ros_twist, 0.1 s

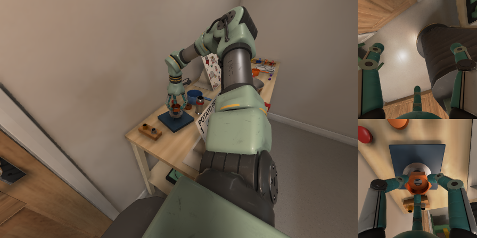R 404 -595 108, 1 -2 -100, -66 75 -2, 46, tips 0 -29 146, 27 16 146, -28 16 146. L 283 136 221, 0 0 -100, 0 -100 0, 142, tips 0 82 147, 71 -41 147, -71 -41 147. Base. Head -59 41. Camera 68 -75 552, 39 -64 -66, -85 -52 0

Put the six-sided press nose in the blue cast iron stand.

right_twist: {linear: {x: 0.003, y: -0.002, z: -0.006}, angular: {x: 0.00, y: 0.00, z: 0.00}}
right_gripper: {position: 0.031}
right_thumb: {thumb_x: 0.000, thumb_y: 0.000, thumb_z: 0.000}
right_index: {index_x: 0.000, index_y: 0.000, index_z: 0.000}
right_middle: {middle_x: 0.000, middle_y: 0.000, middle_z: 0.000}
left_twist: {linear: {x: 0.000, y: 0.000, z: 0.000}, angular: {x: 0.00, y: 0.00, z: 0.00}}
left_gripper: {position: 0.142}
left_thumb: {thumb_x: 0.000, thumb_y: 0.000, thumb_z: 0.000}
left_index: {index_x: 0.000, index_y: 0.000, index_z: 0.000}
left_middle: {middle_x: 0.000, middle_y: 0.000, middle_z: 0.000}
cmd_vel: {linear: {x: 0.000, y: 0.000}, angular: {z: 0.00}}
head: {pan: 0.00, tilt: 0.00}
